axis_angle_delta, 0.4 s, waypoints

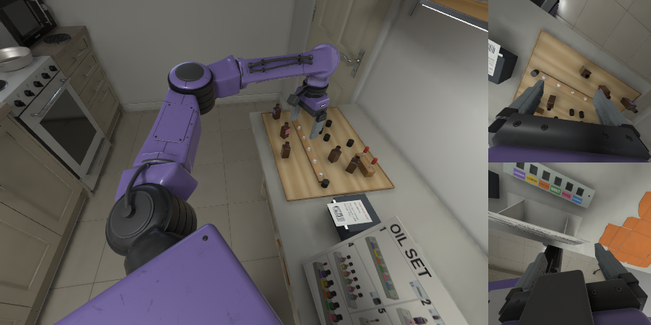R 310 -280 1242, 0 0 -100, 0 -100 0, 94. L 583 377 1083, 0 0 -100, 16 99 0, 94. Base. Head 53 50. Camera 96 61 1537, 39 51 -77, 80 -60 0

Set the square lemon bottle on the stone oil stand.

right position: 0.0 0.1 0.0
left position: 0.9 4.2 -1.8; rotation: 0.00 0.00 -1.00 50.0; gripper: 5.0
base: 0.0 0.0 0.0
head: -0.1 0.0
